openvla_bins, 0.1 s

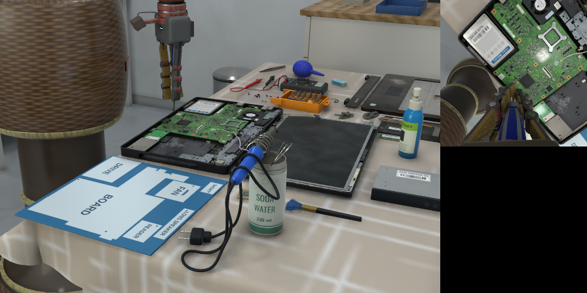R -108 -128 1273, -1 92 39, 47 34 -81, 11. Base. Camera 457, 1 -92 -39

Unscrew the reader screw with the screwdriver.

127 129 125 128 154 139 3 128 128 128
